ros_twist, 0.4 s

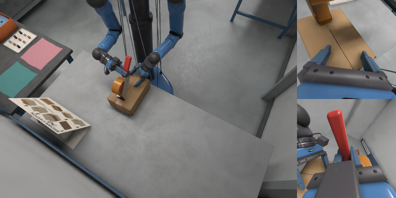R 392 -80 295, 59 80 -13, 67 -39 63, 26. L 339 -58 133, 25 -67 -70, -94 -35 0, 94. Base. Camera 1019 91 1239, -43 -4 -90, 1 100 -5

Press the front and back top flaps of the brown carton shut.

right_twist: {linear: {x: -0.010, y: 0.007, z: -0.003}, angular: {x: -0.02, y: -0.03, z: 0.00}}
right_gripper: {position: 0.000}
left_twist: {linear: {x: 0.000, y: 0.001, z: 0.004}, angular: {x: 0.00, y: 0.00, z: 0.00}}
left_gripper: {position: 0.094}
cmd_vel: {linear: {x: 0.000, y: 0.000}, angular: {z: 0.000}}
